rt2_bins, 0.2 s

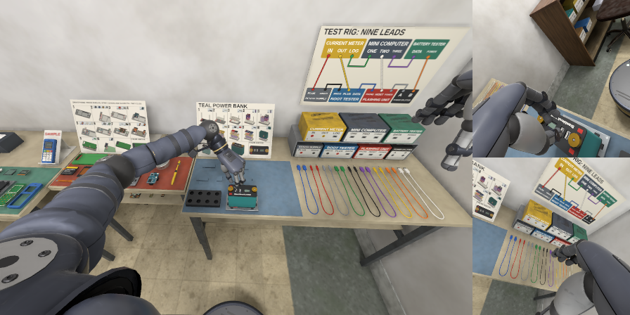R 445 -192 560, 0 0 -100, 100 0 0, 96, tips 15 -12 123, 21 106 124, 4 106 125, -13 107 122, -28 104 102. L 523 186 169, -3 -8 -100, 33 94 -9, 14, tips 15 -36 124, 24 -65 126, 7 -65 126, -10 -41 63, -21 -39 57. Base. Camera 127 28 740, 66 24 -71, 34 -94 0

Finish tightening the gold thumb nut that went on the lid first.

0 128 128 128 128 128 128 0 128 128 128 128 128 128 128 128 128 128 128 128 128 128 128 129 128 157 137 124 130 103 128 131 127 126 123 127 128 124 127 128 128 128 128 128 128 128 128 128
